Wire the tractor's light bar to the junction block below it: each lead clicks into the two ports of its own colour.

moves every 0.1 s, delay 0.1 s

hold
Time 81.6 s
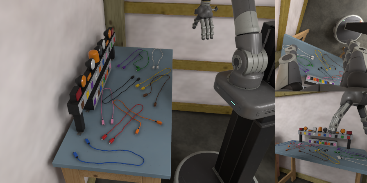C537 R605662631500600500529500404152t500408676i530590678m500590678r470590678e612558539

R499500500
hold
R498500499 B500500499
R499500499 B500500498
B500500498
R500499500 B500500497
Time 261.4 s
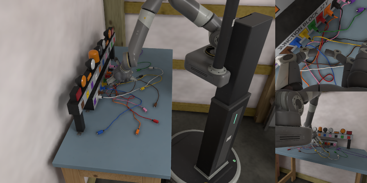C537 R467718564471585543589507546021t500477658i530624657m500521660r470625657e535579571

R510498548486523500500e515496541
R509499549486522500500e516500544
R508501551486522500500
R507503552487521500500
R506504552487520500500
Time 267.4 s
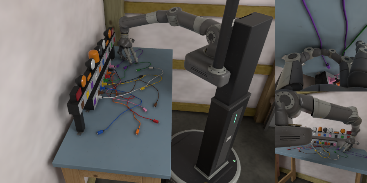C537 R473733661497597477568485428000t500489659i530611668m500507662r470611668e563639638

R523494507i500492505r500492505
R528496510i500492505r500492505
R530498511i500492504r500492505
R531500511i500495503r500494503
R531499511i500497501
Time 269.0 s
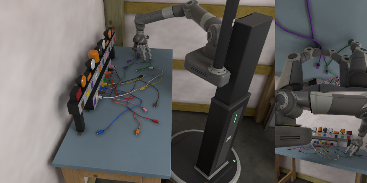C537 R502731671497597477568485428000t500489659i530595676m500507662r470594676e589632649

Rt500487499i500517491m500512498r500517491
Rt500481499i500523486m500518498r500523486
Rt500483501i500520486m500520501r500517489
Rt500487501i500513490m500515501r500514489
Ri500508493r500509493
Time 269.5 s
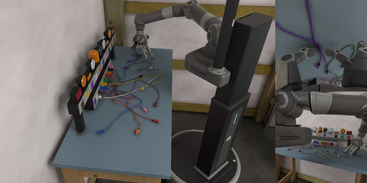C537 R502731671497597477568485428031t500472658i530620661m500526660r470618662e589632649

Rr500507495
Rt500498500
hold
hold
hold
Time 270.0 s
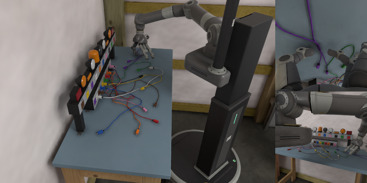C537 R502731671497597477568485428038t500468658i530624657m500529660r470623659e589632649

Rr500502498
hold
R500499500
R500496500
R500491500
R500485500
R500481500
R500485500
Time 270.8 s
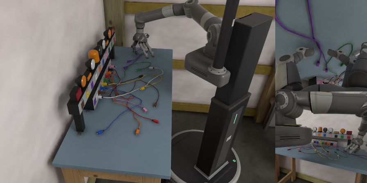C537 R502726671497597477568485428038t500468658i530624657m500529660r470623659e590628649

R500490500
hold
R500499500
hold
hold
R500500496502496498500t500506500m500495500r500502498
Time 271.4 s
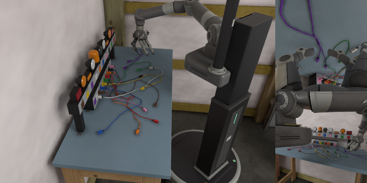C537 R502722671497597477568485428038t500468658i530624657m500529660r470623659e590626648

R499499492504490496500
R498499486507483494500m500495500
R498499482510478492500t500503500m500495500e484490494
R498499480512476492500t500502500m500495500
R498500480513475493500t500502500
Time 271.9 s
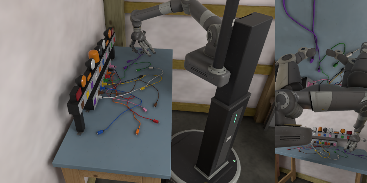C537 R501722664512599491584485448027t500473658i530624657m500523660r470622660e583621646

R498500479513474494500t500503500m500498500
R499500480513474495500t500500499m500498499
R499500480514475496500t500502498i500497503m500495498r500501499e493488495
R499501481514475497500t500500499i500501500m500499499r500503497e495491496
R499501481514475499500t500502499i500498502m500497499r500501499e496490496
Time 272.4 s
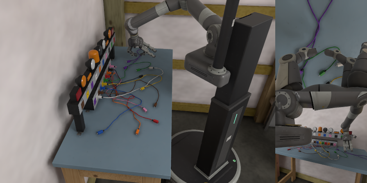C537 R501722654517595525598485491020t500475657i530624658m500518659r470621660e578614643

R499501482514475500500t500502501i500501499m500503501r500505496e499491497
R499500483514474501500e502494499
R499500484513474502500r500504496e505496501
R499500486512474503500i500502498r500501499e509498503
R499500487512474505500e514500505
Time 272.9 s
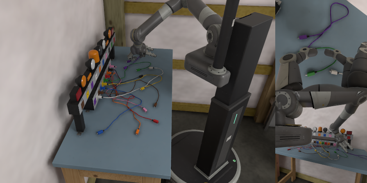C537 R499722645495585553592483536020t500477658i530623659m500520660r470625657e580611642

R499499487511474506500e519504507
R498498489510474506500i500503497e524507509
R498499490508473507500e531508510
R497498492507472507500e537507510
R495497493506472507500
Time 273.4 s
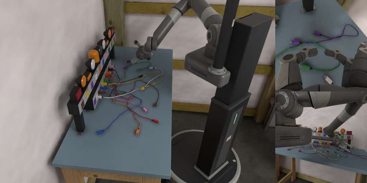C537 R497721639457571555564481574020t500477658i530622659m500521660r470625657e594613647

R494498495504472507500
R493498497502471507500
R493498498501470506500
R492499500501471505500
R491500502500472504500
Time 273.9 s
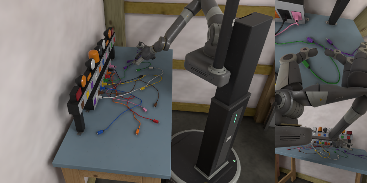C537 R493720635426562526518480596020t500478658i530622659m500521660r470625657e613613648

R490502503499473502500
R489503504498474500500
R488504505498475499500
R488504506499475499500
R488505506499475499500
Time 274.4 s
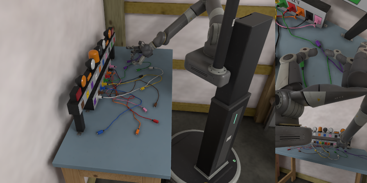C537 R487721634422561486469482593020t500478658i530622659m500521660r470625657e619621650

R486506507499475498500
R485506506499476497500
R488505504500481498500
R493503502500488499500
R498501501500495499500
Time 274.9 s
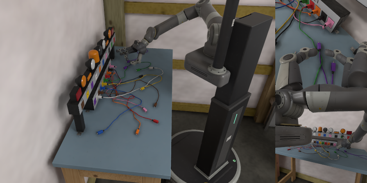C537 R480724636437563455433484572020t500478658i530622659m500521660r470625657e608632651

R499500500
hold
hold
R498504498
R495509496500501500500
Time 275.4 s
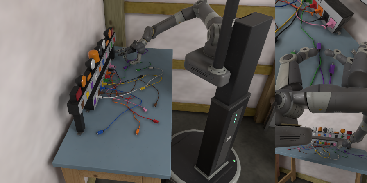C537 R480725636438564454431484570020t500478658i530622659m500521660r470625657e606632651

R493514495
R494516495500501500500
R496513496
R498508498500501500500
R499504499
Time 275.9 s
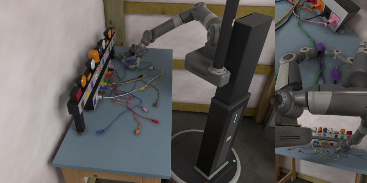C537 R477732633438563454432485571020t500478658i530622659m500521660r470625657e603637651

hold
hold
Rt500504500i500502498m500496500
Rt500505500
Rm500495500
Rt500504500i500503497m500495500
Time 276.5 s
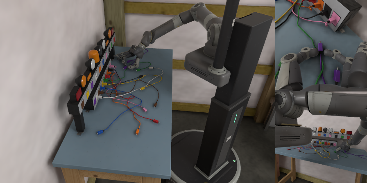C537 R477732633438564454432485572013t500481658i530621660m500517660r470625657e603637651

Rt500503500m500495500
Rt500503500m500495500
Rt500504499m500501500
Rt500504499
Rt500500499m500499499
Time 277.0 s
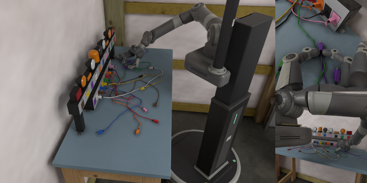C537 R477733633438564454432485572006t500485658i530621661m500515660r470625657e603637651

Rt500502498i500502498m500492497r500497502
Rt500505496i500499501m500486493r500493506
Rt500508495i500495504m500484491r500493506
R500499500i500493506m500484491r500492506
R500496500500501500500i500492506r500492506
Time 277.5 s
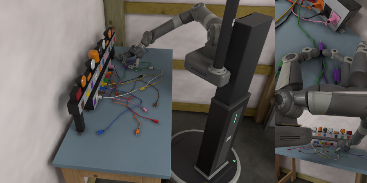C537 R477732633438564455432485572006t500484658i530616664m500513660r470618662e603637651

R500492500500502500500t500510494i500493505r500492506
R501486500500504500500i500495503r500492505
R501480500500507500500m500484491r500492505
R500482500500507500500i500501499r500492505
R500487499500505500500r500492505
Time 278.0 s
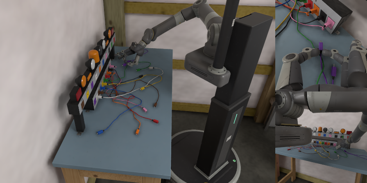C537 R477725633434564461439484578006t500484658i530603673m500513660r470606670e606629651

R500494500r500492505
hold
hold
R500499500
R500499499500501500500
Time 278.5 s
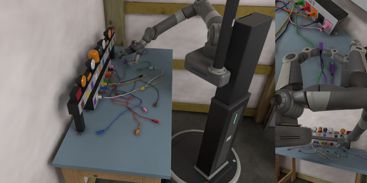C537 R477723633433564462441485579006t500484658i530603673m500513660r470599675e607627651

R500497495
R500494488500502500500
R500489478500504500500
R500485468500505500500
R499482459500507499500
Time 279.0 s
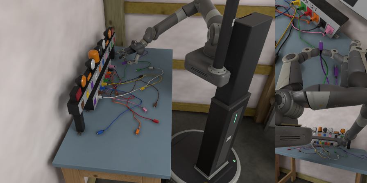C537 R477718624431564466445485582006t500484658i530603673m500513660r470598675e607619650

R498481453500508498500
R496481450501508498500
R495482449501509498500
R494483449500510497500
R492485449501510496500
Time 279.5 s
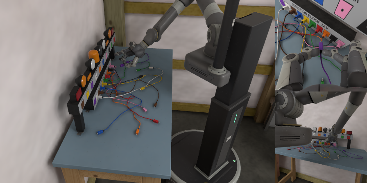C537 R475708597429567479460486591006t500484658i530603673m500513660r470598675e590593638

R490488449501509496500
R488489450501510495500
R487490452501510495500
R486491452501509496500e459476448
R484493452501509497500e463486453
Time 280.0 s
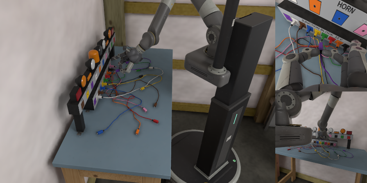C537 R469703570432573493477488597006t500484658i530603673m500513660r470598675e564574612

R483495452500509497500e464490452
R483499450500509498500e464496453
R484502449500509500500e464505457
R486509450500509501500e463515462
R487514452501508503500e462524465
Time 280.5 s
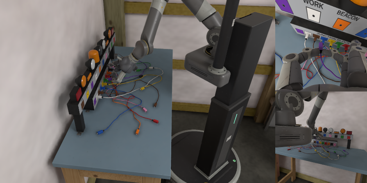C537 R460703542433574505494488599006t500484658i530603673m500513660r470598675e544575588

R489521454501507505500
R490526456501506506500
R490529462501506507500
R490529468501507507500
R488524478501507505500
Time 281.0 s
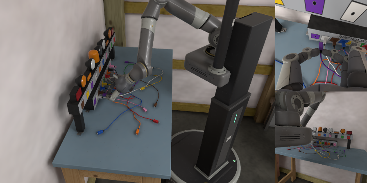C537 R454717520426566516509486599006t500484658i530603673m500513660r470598675e525595568

R487518487501507503500
R489512495500506502500
R491506499500504501500
R495502501
hold
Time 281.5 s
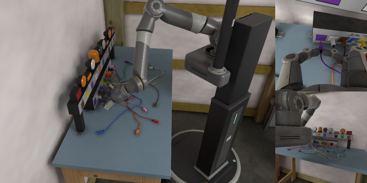C537 R448723516426564523518486597006t500484658i530603673m500513660r470599675e520603560

hold
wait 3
R499499500
hold
hold
hold
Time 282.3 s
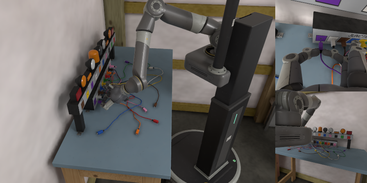C537 R448723517426564523518486597006t500484658i530603673m500513660r470599675e520603560

R497500501499500500500
R494500502498500500500
R493501502498500502500
R493501502499499504500e498508503
R495501501501499507500e497510500
R496500501502499509500e496511496
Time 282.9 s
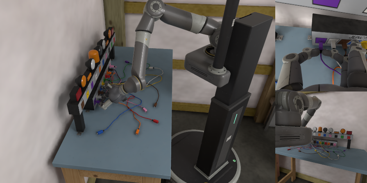C537 R445724517424561522518489598006t500484658i530603673m500513660r470599675e520606561

R497500500502499507500
hold
hold
hold
R496500501t500513492m500479487
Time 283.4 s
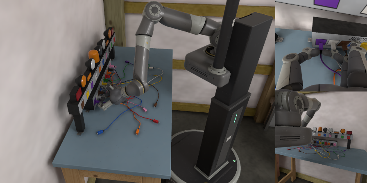C537 R444724517419555522519488598006t500484658i530603673m500513660r470599675e519608560

R494500502m500478487
R491500503t500514491
R489501504m500478486
R489501504
R489501504
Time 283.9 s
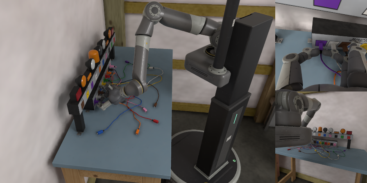C537 R443724518419555522519488598006t500484658i530603673m500513660r470599675e519609560

R489501504
R489501504
hold
hold
R495500502t500511494i500503498m500479489r500502499
R499499501t500504497i500513491m500490494r500512493
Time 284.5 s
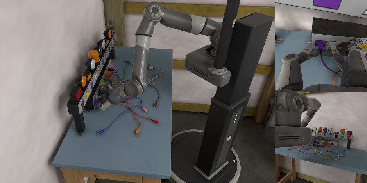C537 R443724518419555522519488598006t500485657i530603673m500514660r470599675e519609560

R500499501500500500500t500496500i500520485m500502499r500515490
R500498501t500493500i500518487m500507500r500521485
R502496499t500492501m500509500r500517487
R506494498m500507501
R511490499500502499500t500497500i500505495
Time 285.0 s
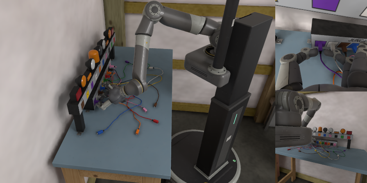C537 R444722518419555522519488598020t500477658i530621661m500520660r470623658e519607560

R515486502500505498500t500499500
R517485509500508498500t500501500m500499500
R517487519500509498500
R513491531500508498500e507486513
R510495542500508498500e507489521
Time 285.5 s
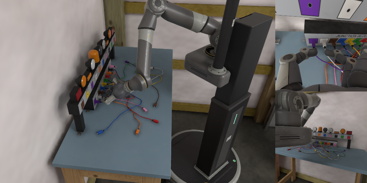C537 R452715526425557532531488594020t500477658i530624657m500520660r470625657e523598562

R509499549500507498500e508490525
R508501551500505499500e509491527
R508501553501504499500e510491528
R510502553500505499500e511492528
R511501552500505499500e512492527
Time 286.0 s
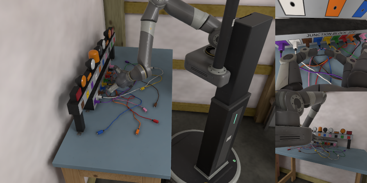C537 R457716555430559540540487591019t500477658i530624657m500520660r470625657e528593578

R512501552500505499500e513492526
R513501552500505499500e514492526
R515501551500505499500e516493526
R515501551500505499500
R515501551500505499500
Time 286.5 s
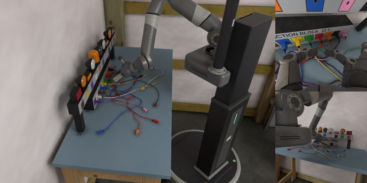C537 R465717584435561546548487587019t500477658i530624657m500520660r470625657e536588592

R516502551500505499500
R517503550500504499500
R516503551500504499500
R516504551500505499500e518499524
R516506551500505499500
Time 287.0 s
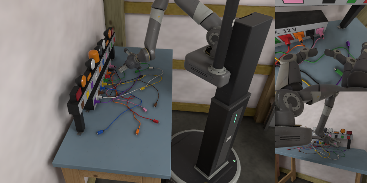C537 R474718613440562551555486582019t500477658i530624657m500520660r470625657e546586606

R516508550500505499500
R516509550500505499500
R514510547499505499500
R513509542499505499500
R511508535500504499500
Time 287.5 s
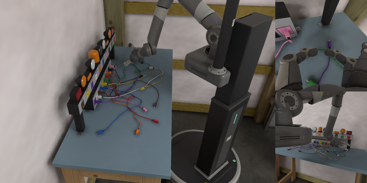C537 R482723639446564556562486577019t500477658i530624657m500520660r470625657e554588616

R507506525
R504504515500501500500
R502501507
hold
R500500500
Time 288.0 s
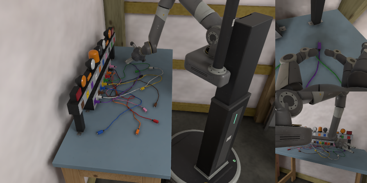C537 R484725647448564557564485575019t500477658i530624657m500520660r470625657e556590619

hold
hold
hold
R501500499
hold
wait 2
